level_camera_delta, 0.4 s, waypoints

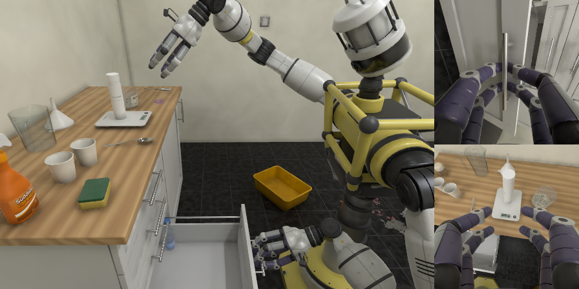R -244 227 1099, -66 74 -11, -17 -1 98, 73, tips 30 -49 235, 29 50 235, -29 48 235, -29 -48 235. L 178 971 738, -89 45 -2, -45 -89 -1, 0, tips 30 6 232, 29 -12 237, -29 -10 235, -29 9 232. Camera 1188, 0 48 87, 100 0 0

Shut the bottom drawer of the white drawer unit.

R500501500500500500499t500500500i500500500m500500500r500500500 L331498496499500506500t500477488i500544474m500541476r500464480
